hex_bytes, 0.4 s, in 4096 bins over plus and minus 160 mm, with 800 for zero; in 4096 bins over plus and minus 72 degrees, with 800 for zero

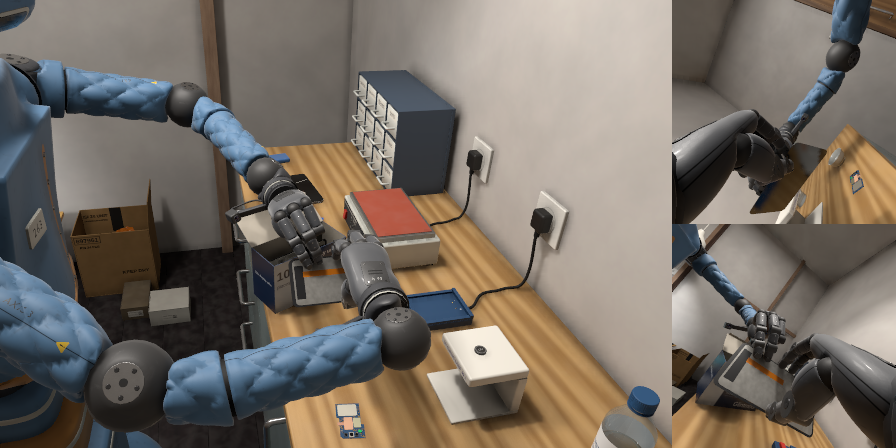R 31 496 671, -17 71 69, -9 -71 70, 55, tips 16 12 124, 27 81 125, 6 86 125, -16 81 121. L -26 482 694, 50 60 -62, -5 74 67, 0, tips 17 -40 123, 24 -54 125, 6 -53 124, -13 -42 57. Camera 1438, 2 51 86, 100 -3 0

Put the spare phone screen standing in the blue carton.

8008008008008008005078067CD80180D81B7FF80080C7FF7FF81B80080D8077FB800800800FFF800800800800800800800800800800800800
